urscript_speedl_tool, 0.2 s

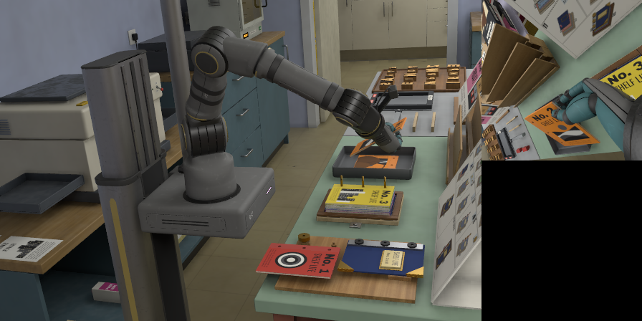R 314 438 1301, 39 11 92, 35 90 -25, 0, tips 13 32 104, 18 43 105, 4 45 105. Base. Camera 588, -3 34 94, 99 10 0

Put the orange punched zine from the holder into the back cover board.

speedl(in_tool([-0.048, 0.095, -0.217, 0.04, -0.13, 0.81]), a=5)
rq_move(255)
set_thumb([0.000, 0.000, 0.000])
set_index([0.000, 0.000, 0.000])
set_middle([0.000, 0.000, 0.000])
set_base([0.000, 0.000, 0.00])
